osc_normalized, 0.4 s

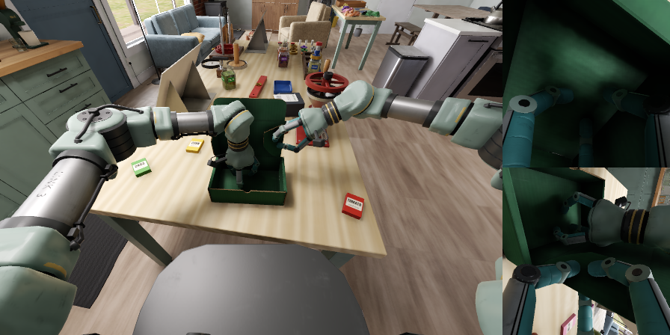R 556 -82 937, 5 82 -57, 52 47 72, 15, tips 0 -17 142, 12 4 141, -15 6 142. L 524 30 796, 3 -4 -100, 56 83 -1, 45, tips 0 32 145, 24 -13 144, -28 -16 146. Base. Head 0 47. Camera 103 -1 1297, 68 0 -73, 0 -100 0

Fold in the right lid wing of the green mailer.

[0.024, -0.001, 0.000, 0.000, 0.000, 0.000, 1.00, 0.000, 0.035, -0.002, -0.031, -0.019, -0.008, 0.027, -0.016, -0.010, 0.000, 0.000, 0.000, 0.000, 0.000, 0.000, 0.30, 0.000, 0.000, 0.000, 0.006, -0.006, 0.000, 0.000, 0.000, 0.000, 0.000, 0.000, 0.000, 0.000, 0.000]
